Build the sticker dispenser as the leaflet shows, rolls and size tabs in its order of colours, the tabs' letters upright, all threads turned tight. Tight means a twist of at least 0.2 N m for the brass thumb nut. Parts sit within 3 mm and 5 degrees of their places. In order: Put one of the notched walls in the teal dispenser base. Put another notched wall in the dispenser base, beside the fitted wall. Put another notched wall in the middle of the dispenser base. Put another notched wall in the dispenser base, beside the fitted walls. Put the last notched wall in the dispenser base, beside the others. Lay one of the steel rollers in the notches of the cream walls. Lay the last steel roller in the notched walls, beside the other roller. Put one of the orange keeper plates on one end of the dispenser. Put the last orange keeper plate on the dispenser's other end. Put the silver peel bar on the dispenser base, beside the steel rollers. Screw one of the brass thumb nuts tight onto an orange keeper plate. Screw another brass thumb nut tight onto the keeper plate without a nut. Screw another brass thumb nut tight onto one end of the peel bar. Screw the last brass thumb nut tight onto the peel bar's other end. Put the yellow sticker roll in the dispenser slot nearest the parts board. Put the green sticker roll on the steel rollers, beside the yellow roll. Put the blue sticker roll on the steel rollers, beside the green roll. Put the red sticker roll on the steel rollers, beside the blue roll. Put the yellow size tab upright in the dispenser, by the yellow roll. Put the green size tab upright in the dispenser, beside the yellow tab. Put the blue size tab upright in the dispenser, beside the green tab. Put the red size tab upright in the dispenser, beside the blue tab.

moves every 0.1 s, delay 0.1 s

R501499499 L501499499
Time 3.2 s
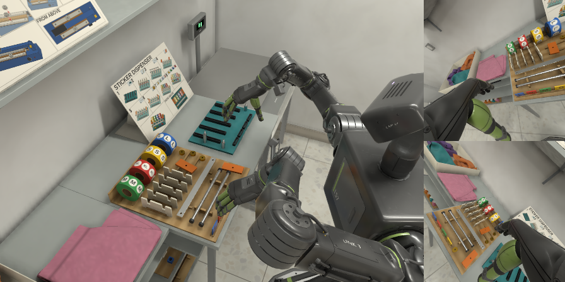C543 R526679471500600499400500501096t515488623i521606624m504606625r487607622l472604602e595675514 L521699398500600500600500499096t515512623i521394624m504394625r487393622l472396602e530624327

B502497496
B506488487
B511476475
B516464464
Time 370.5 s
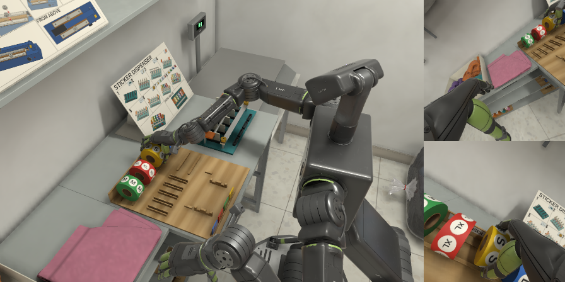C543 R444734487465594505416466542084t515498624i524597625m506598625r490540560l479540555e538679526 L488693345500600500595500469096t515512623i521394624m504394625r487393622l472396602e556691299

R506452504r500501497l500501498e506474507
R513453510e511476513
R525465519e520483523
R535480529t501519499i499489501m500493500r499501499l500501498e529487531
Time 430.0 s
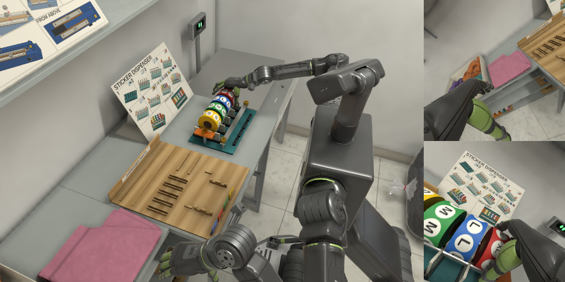C543 R517730574466594502414469541096t515488623i524606624m506607626r490541565l479540559e628678556 L488693345500600500595500469096t515512623i521394624m504394625r487393622l472396602e556691299

R500465499r500499501
R500459497501498500500i500496502r500499501
R501463486503490500500t500502501i500497502m500497500
R501472473504481500500t500505501i500495501m500495499l500499501
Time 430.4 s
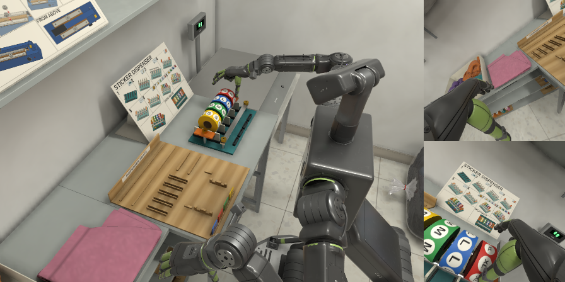C543 R517715571466594501412468534096t515489623i524604625m507606626r490540566l479540559e630677555 L488693345500600500595500469096t515512623i521394624m504394625r487393622l472396602e556691299

R501488463505474499500t500504501
R500501458506470499500t500507501i500498500m500495500
R500508456506468499500m500495501
R499510456506468500500t500503500i501497498m500494500
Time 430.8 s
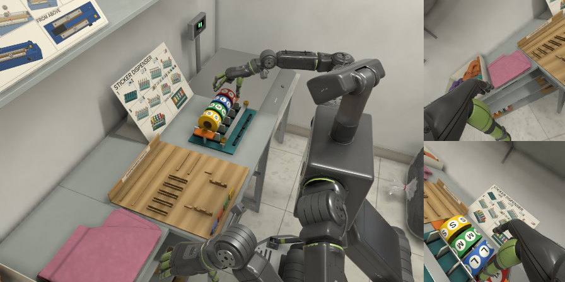C543 R517714550469595493406468485086t515496625i523596627m507598626r490540566l479539560e630677555 L488693345500600500595500469096t515512623i521394624m504394625r487393622l472396602e556691299

R499511456506468500500m500495500
R500511455506467499500t500506499i500500499m500495500
R500510455505467498500t500506499i500511499m500495500
R499510455505468499500t500508499m500495500
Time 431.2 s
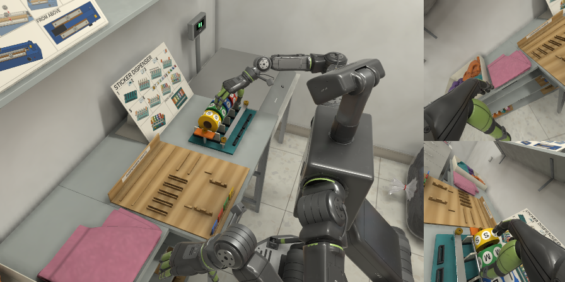C543 R518718530475596487425472440079t515502624i524601626m507592625r490540566l479539560e622678558 L488693345500600500595500469096t515512623i521394624m504394625r487393622l472396602e556691299

R499510455506468499500t500504500m500495500e467500506 Le499500500
R500510454506468499500t500505500m500495500
R499509455506468499500t500505500m500495500
R500510455505468499500m500495500
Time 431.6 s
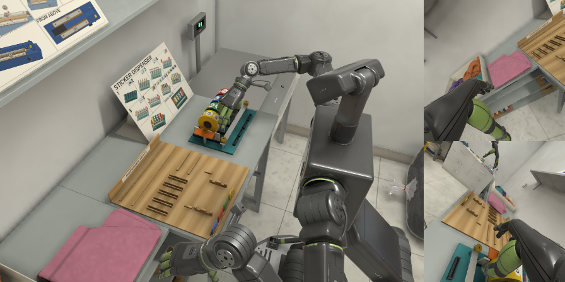C543 R518722512483597485458479412072t515508624i524603625m507586625r490540566l479539560e605678560 L488693345500600500595500469096t515512623i521394624m504394625r487393622l472396602e556691299

R500509455505468499500t500504500m500495500
R500509454505469499500t500504500m500495500
R500509454506469500500t500504500m500495500 L500499500
R501509454506468500500t500509500m500495500e445499485
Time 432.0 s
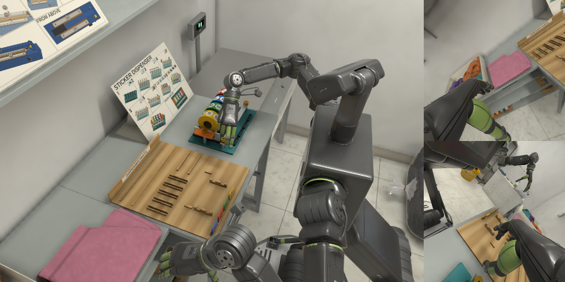C543 R518726492491599486505487401064t515513624i524603625m507580625r490540566l479539560e583680557 L488693345500600500595500469096t515512623i521394624m504394625r487393622l472396602e556691299

R501509454505468499500t500509500m500495500e442499478
R501509455505469499500t500508500m500495500e441500471
R502509454506469500500t500506500m500495500e445500467
R502509454506469500500t500506500m500494500e445502459
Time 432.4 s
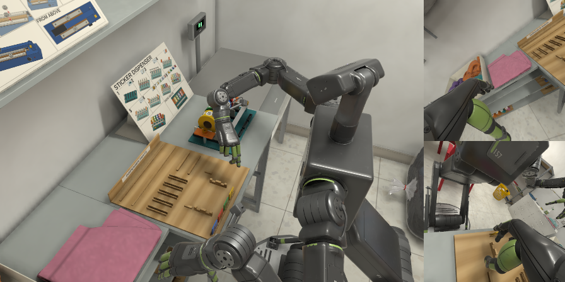C543 R518731469499600493557495418050t515523624i524603625m506573625r490540566l479539560e557679545 L488693345500600500595500469096t515512623i521394624m504394625r487393622l472396602e556691299

R502509454505468499500t500506500m500495500e446501451
R502509455505469499500t500506500m500495500e452501447
R502507459505472500500t500502500m500495500e461500448
R503507466504476501500t499502500m500495500
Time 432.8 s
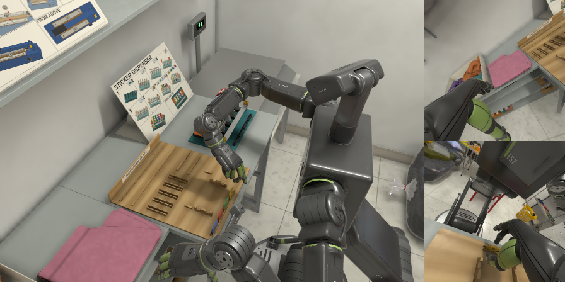C543 R518735452502600500585498447042t516528624i524603625m506567625r490540566l479539560e536680523 L488693344500600500595500469096t515512623i521394624m504394625r487393622l472396602e556691299

R502511479502485500500t499502500m500495500
R502513491501493500500
R501509498t500499500m500499500
R500503500t501505498i500496501m500497498r500500499l500501499
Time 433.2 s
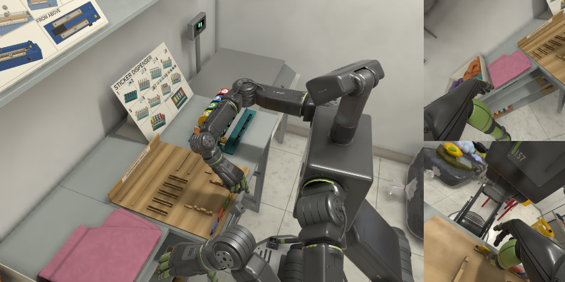C543 R519739446502600503592500461038t515530624i524603625m506563625r490540566l479539560e531682514 L488693345500600500595500469096t515512623i521394624m504394625r487393622l472396602e556691299

Rt500501500i500497500m500499500r500501500
Ri500491499m500500501r500501500
Ri500495499m500501501r500500501l501500500
Ri500495498
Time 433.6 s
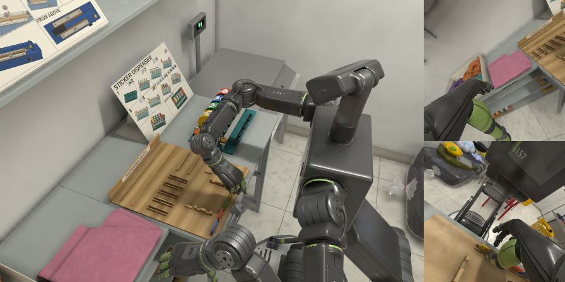C543 R518740446501600503592500460031t515531624i523593626m506562626r490541566l478540559e531682514 L488693345500600500595500469096t515512623i521394624m504394625r487393622l472396602e556691299

Ri500492499
Ri500489500
Ri500488500r500500499
Ri500488500
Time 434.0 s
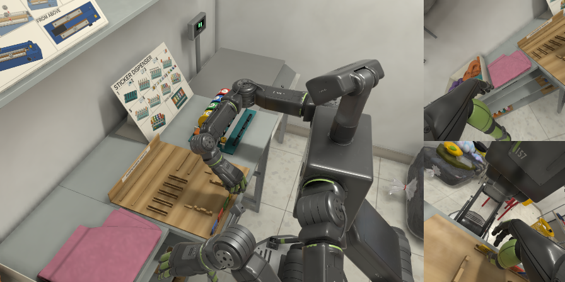C543 R518740446501600503592500460026t515531624i523582626m506562625r490540566l479539559e531682514 L488693345500600500595500469096t515512623i521394624m504394625r487393622l472396602e556691299

Rt500498500i500488500
Ri500488500
Ri500488500
Rt501510497i500498499m500496498r500500499
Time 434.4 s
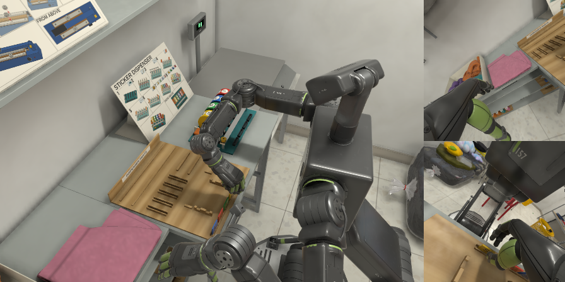C543 R518739446501600503592500460020t515529624i524567626m506562625r490540566l479539559e531682514 L488693345500600500595500469096t515512623i521394624m504394625r487393622l472396602e556691299

Rt500502500i500496500m500501500r500500501
R501502501t501505499i500497499m500498499r500500499
R500507501500499501500t501507498i499493499m499496499r500500497l500500497
R500509500t500499500i500500499m500501500r500501500l500500501
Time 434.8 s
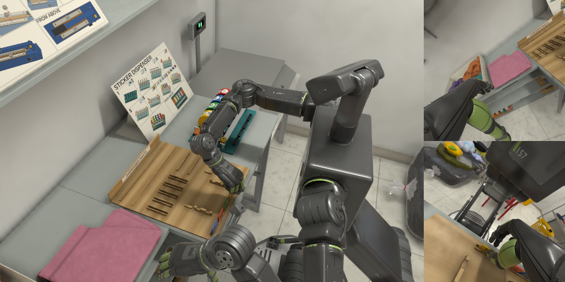C543 R518742446501600503592500461007t516538622i523561624m506558624r490540564l479539558e531683514 L488693345500600500595500469096t515512623i521394624m504394625r487393622l472396602e556691299

R500509500t499495502i500501501m500503501r500500501l500500501
R501506501t499493502
R501502501
Rt500499500
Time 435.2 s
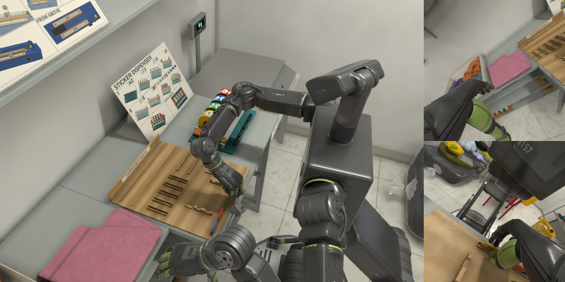C543 R518744446501600503592501461016t515531624i523563626m506562625r490540566l479539559e531685514 L488693345500600500595500469096t515512623i521394624m504394625r487393622l472396602e556691299

Rt500505500i500495500m500495500
Ri500494500
Rt500505500i500494500m500495500
Rt500504500i500494500m500495500
Rt500504500i500494500m500495500
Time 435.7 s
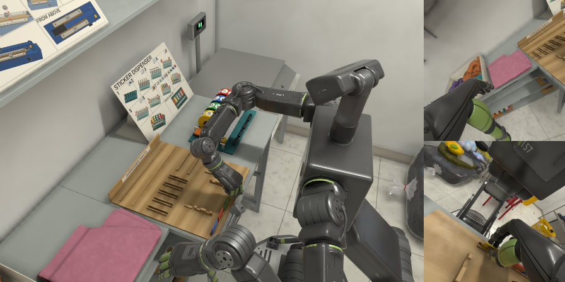C543 R518744446501600503592500461004t515537624i523556626m506556625r490540566l479539559e531685514 L488693345500600500595500469096t515512623i521394624m504394625r487393622l472396602e556691299

Rt500504500i500494499m500495500
Rt500502499i500498499m500499499
Rt501506498i499498499m500499499r500500498l500500498
Rr500500497
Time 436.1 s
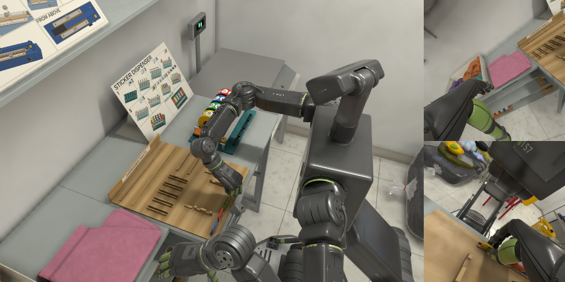C543 R518744446501600503592501461001t515537625i524553626m506554625r490540566l479539559e531685514 L488693345500600500595500469096t515512623i521394624m504394625r487393622l472396602e556691299

Rt501507498i499496499m500497499l500500497
R501498501r500500497
R501487502l501501498e500492501
R502476506e502485506
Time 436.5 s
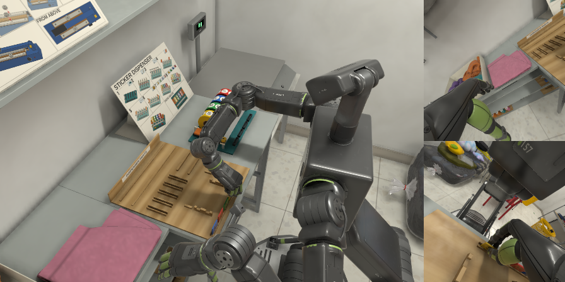C543 R518743446501600503592500461001t515538624i524553626m507554625r490540562l478539556e531683514 L488693345500600500595500469096t515512623i521394624m504394625r487393622l472396602e556691299

R503475521r500501498l500501498e508484518
R505480539e515489529
R506488550e522492537
R506495554e526496537
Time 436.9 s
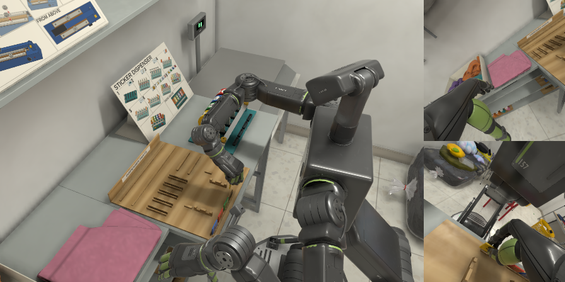C543 R520734458500600503592501461000t515538624i524553626m507554625r490541560l478541554e538678526 L488693344500600500595500469096t515512623i521394624m504394625r487393622l472396602e556691299

R507500555e528499535
R507500555500500499500e529499532
R506499554e530499530
R506499554500500500500e530499526
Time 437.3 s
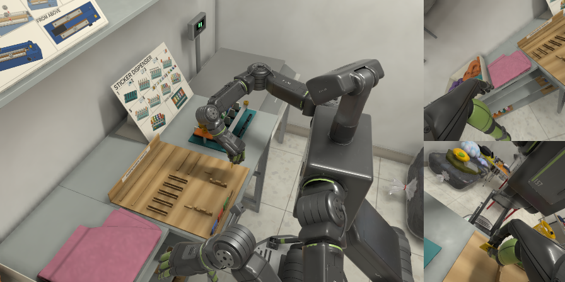C543 R523733485501600501592499461000t515538624i524553626m507554625r490541560l478541554e551678541 L488693345500600500595500469096t515512623i521394624m504394625r487393622l472396602e556691299

R506500555e530498523
R506500555e529497520
R505500554501501500500
R505501550
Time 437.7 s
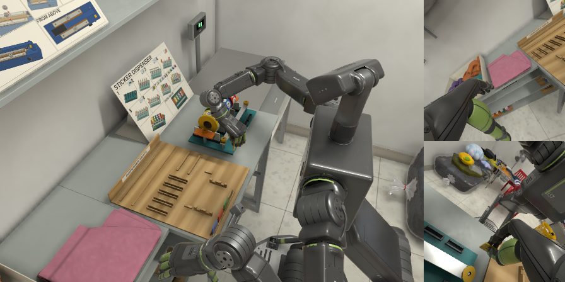C543 R526733509502600501592499460000t515538624i524553626m507554625r490541560l478541554e564677550 L488693345500600500595500469096t515512623i521394624m504394625r487393622l472396602e556691299

R504509535
R502515517
R500511506
hold
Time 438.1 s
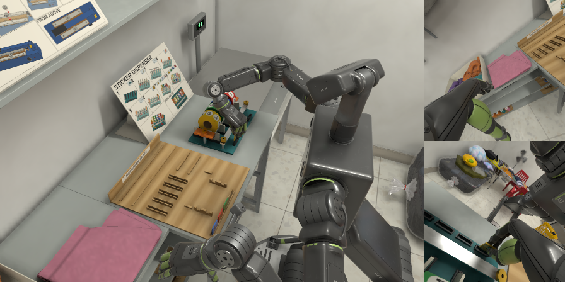C543 R527738519502600501592498460000t515538624i524553626m507554625r490541560l478541554e568679552 L488693345500600500595500469096t515512623i521394624m504394625r487393622l472396602e556691299

hold
hold
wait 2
R500500500
hold
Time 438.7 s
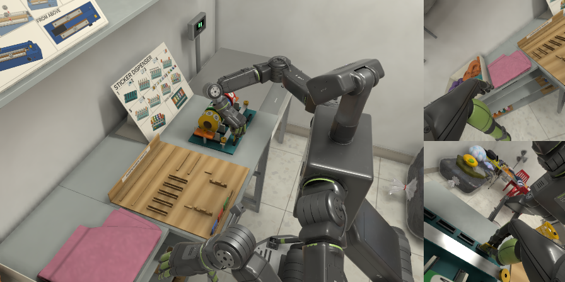C543 R527738519502600502592499460000t515538624i524553626m507554625r490541560l478541554e568679552 L488693345500600500595500469096t515512623i521394624m504394625r487393622l472396602e556691299

R500500500
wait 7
R501499500499501498500
R502500500498502497500
R502502500498502498500
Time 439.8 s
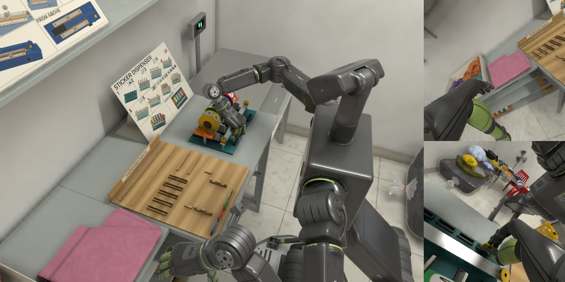C543 R527738519504600501591497459000t515538624i524553626m507554625r490541560l478541554e568680552 L488693345500600500595500469096t515512623i521394624m504394625r487393622l472396602e556691299

R501503500499501499500
R501504500
R501505501
R500506501
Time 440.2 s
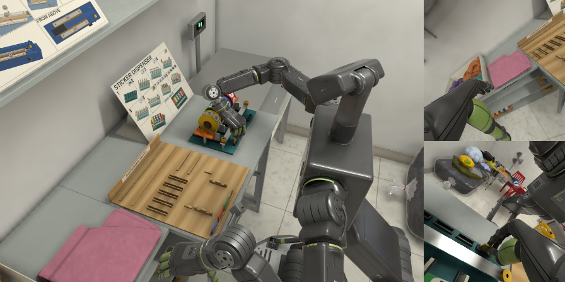C543 R527740518505600499590495458000t515538624i524553626m507554625r490541560l478541554e567681552 L488693345500600500595500469096t515512623i521394624m504394625r487393622l472396602e556691299

R500507501
R501506500
R501503500
R500501500
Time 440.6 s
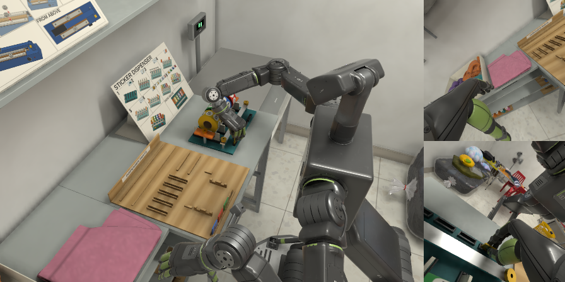C543 R527742519506600499590495458000t515538624i524553626m507554625r490541560l478541554e567682551 L488693345500600500595500469096t515512623i521394624m504394625r487393622l472396602e556691299

hold
hold
Rt501504499i500497499
Rt500501500i500499500m500499500
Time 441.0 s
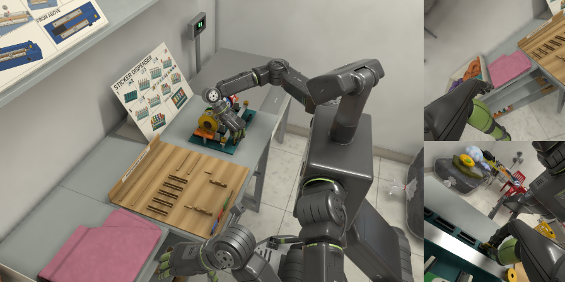C543 R527743519505600499590495458000t515538624i524553626m507554625r490541560l478541554e567682551 L488693345500600500595500469096t515512623i521394624m504394625r487393622l472396602e556691299

Rt500499500i500501500m500501500
Rt500497500i500503500m500503500
Rt500495500i501507501m500506500
Rt500494500i500509500m500507500r500500502l500500502
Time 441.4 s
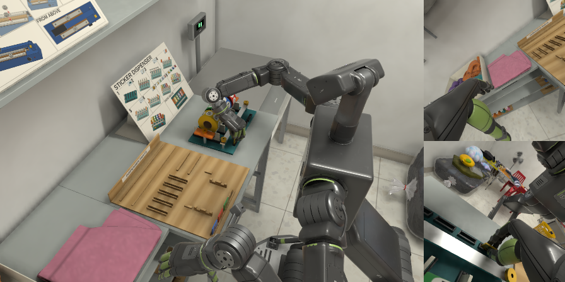C543 R527743518505600499590495458005t515536625i524555626m507556626r490541560l478541554e567682551 L488693345500600500595500469096t515512623i521394624m504394625r487393622l472396602e556691299

Rt500497500i499506499m500505500l500500503
Ri499502499
Rr500500502
Rt500498500l500500502
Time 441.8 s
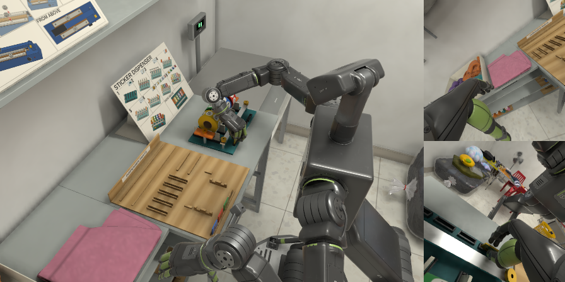C543 R527743518505600499590495458013t515534624i523562626m507562626r490541563l478541557e567682551 L488693345500600500595500469096t515512623i521394624m504394625r487393622l472396602e556691299

R500498501t500496500r500500502
R500488500i500501500r500500502e499493500
R500478495t499495501r500500502l500499501e499488500
R498477478t500499501e491489496
R495483461t500501500r500499501l501499501
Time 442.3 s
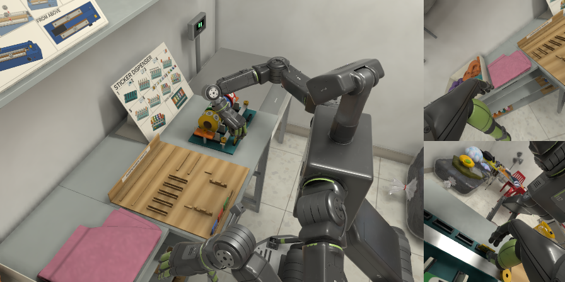C543 R527736516505600499590495457018t515529625i524562626m507562626r490541565l478540559e566678551 L488692345500600500595500469096t515512623i521394624m504394625r487393622l472396602e556691299

R494491451
R493498448500499500500
R493501447e469500478
R493501447500499501500
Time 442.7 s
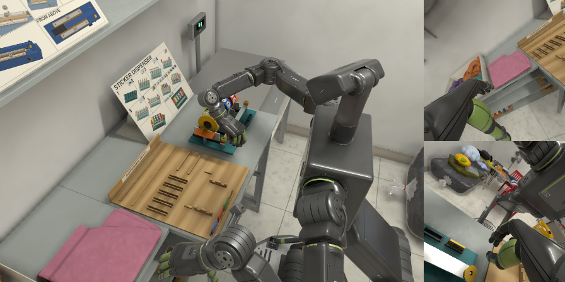C543 R523734492505600500591496459016t515531624i524563626m507562626r490540566l479539560e554678543 L488693345500600500595500469096t515512623i521394624m504394625r487393622l472396602e556691299

R493501447
R493501447
R493501447500500501500e472500468
R493501448e472499463
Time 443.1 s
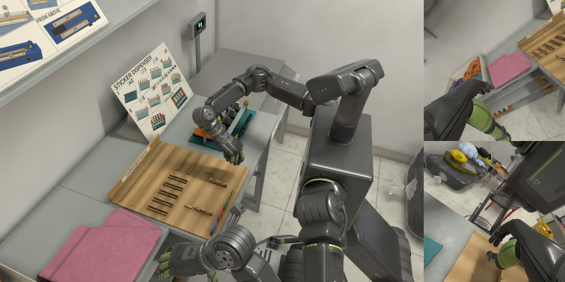C543 R519735468503600502591498459016t515531624i524563626m507562626r490540566l479539560e540679529 L488693345500600500595500469096t515512623i521394624m504394625r487393622l472396602e556691299

R493501448500499501500e475500462
R492501448
R493502449
R494502452500499502500
